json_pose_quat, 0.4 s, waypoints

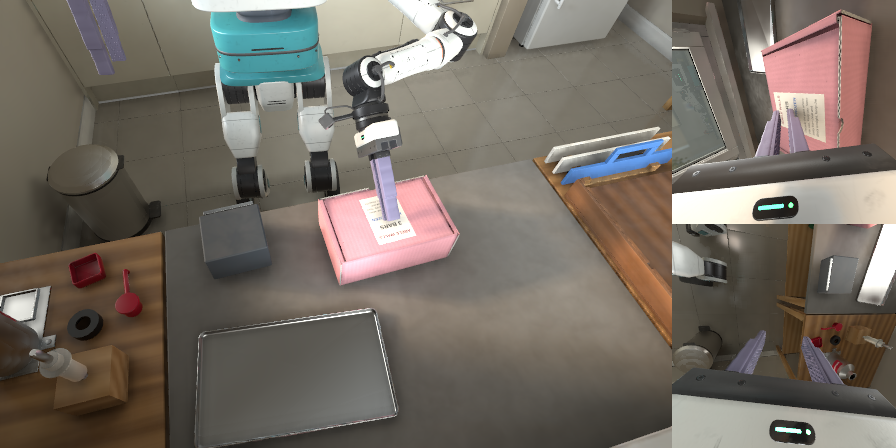R 392 -274 1047, 28 0 -96, 96 2 28, 68. L 670 211 870, 77 12 -63, -62 -10 -77, 13. Base. Camera 1084 37 1473, -55 9 -83, 14 99 2
{"right": {"position": [0.392, -0.274, 1.047], "rotation": [0.099, 0.694, 0.707, 0.100], "gripper": 0.068}, "left": {"position": [0.670, 0.211, 0.870], "rotation": [0.325, -0.686, 0.588, -0.279], "gripper": 0.013}, "base": [0.000, 0.000, 0.000]}

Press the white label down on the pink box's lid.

{"right": {"position": [0.391, -0.274, 1.046], "rotation": [0.099, 0.695, 0.705, 0.101]}, "left": {"position": [0.637, 0.206, 0.879], "rotation": [0.325, -0.688, 0.587, -0.277]}}
